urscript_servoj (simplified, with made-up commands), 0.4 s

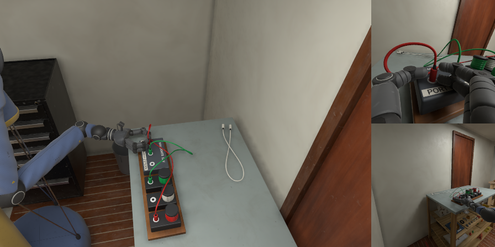R joints -16 -1 -3 109 75 0 81, 485 -546 77, 30 -96 -1, -95 -30 9, 20, tips 0 -22 159, 15 20 160, -15 20 160. Torso joints 892. Base. Camera -282 -1120 1056, 66 33 -67, 47 -88 3
servoj([-0.2764, -0.0167, -0.0525, 1.9059, 1.3156, 0.0021, 1.4194])
rq_move(221)
set_thumb([0.000, -0.022, 0.159])
set_index([0.015, 0.020, 0.160])
set_middle([-0.015, 0.020, 0.160])
set_torso([0.892])
set_base([0.000, 0.000, 0.0000])

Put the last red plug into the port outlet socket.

servoj([-0.3428, 0.0122, -0.0642, 1.9681, 1.2319, -0.0496, 1.4272])
rq_move(215)
set_thumb([0.000, -0.023, 0.159])
set_index([0.015, 0.021, 0.161])
set_middle([-0.015, 0.024, 0.161])
set_torso([0.893])
set_base([0.000, 0.000, 0.0001])
